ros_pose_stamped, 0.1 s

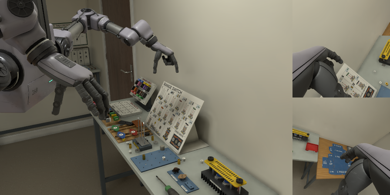R 326 -310 514, 0 0 -100, 100 0 0, 96, tips 15 -12 123, 26 105 124, 5 106 125, -16 106 122, -40 102 103. L 490 411 426, 4 -6 -100, -100 -5 -4, 62, tips 15 6 124, 25 -98 126, 5 -44 74, -11 -40 66, -27 -37 60. Base. Camera 554 -887 752, -12 94 -33, 99 11 -4
right_pose: {position: {x: 0.3256, y: -0.3102, z: 0.5143}, orientation: {x: -0.707, y: -0.707, z: 0.000, w: 0.000}}
right_gripper: {position: 0.0960}
right_thumb: {thumb_x: 0.0150, thumb_y: -0.0120, thumb_z: 0.1231}
right_index: {index_x: 0.0259, index_y: 0.1054, index_z: 0.1244}
right_middle: {middle_x: 0.0050, middle_y: 0.1063, middle_z: 0.1253}
right_ring: {ring_x: -0.0161, ring_y: 0.1062, ring_z: 0.1217}
right_little: {little_x: -0.0397, little_y: 0.1020, little_z: 0.1032}
left_pose: {position: {x: 0.4899, y: 0.4106, z: 0.4255}, orientation: {x: 0.725, y: -0.688, z: 0.035, w: 0.006}}
left_gripper: {position: 0.0625}
left_thumb: {thumb_x: 0.0151, thumb_y: 0.0064, thumb_z: 0.1241}
left_index: {index_x: 0.0252, index_y: -0.0984, index_z: 0.1257}
left_middle: {middle_x: 0.0050, middle_y: -0.0437, middle_z: 0.0743}
left_ring: {ring_x: -0.0113, ring_y: -0.0398, ring_z: 0.0665}
left_little: {little_x: -0.0270, little_y: -0.0373, little_z: 0.0596}
base: {forward: 0.0000, left: 0.0000, turn_left: 0.000}

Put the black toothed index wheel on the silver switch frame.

right_pose: {position: {x: 0.3253, y: -0.3104, z: 0.5143}, orientation: {x: -0.707, y: -0.707, z: 0.000, w: 0.000}}
left_pose: {position: {x: 0.4895, y: 0.4270, z: 0.3760}, orientation: {x: 0.751, y: -0.658, z: 0.064, w: 0.010}}
left_gripper: {position: 0.0490}
left_thumb: {thumb_x: 0.0151, thumb_y: -0.0045, thumb_z: 0.1241}
left_index: {index_x: 0.0242, index_y: -0.0884, index_z: 0.1256}
left_middle: {middle_x: 0.0050, middle_y: -0.0437, middle_z: 0.0742}
left_ring: {ring_x: -0.0112, ring_y: -0.0398, ring_z: 0.0663}
left_little: {little_x: -0.0267, little_y: -0.0375, little_z: 0.0600}
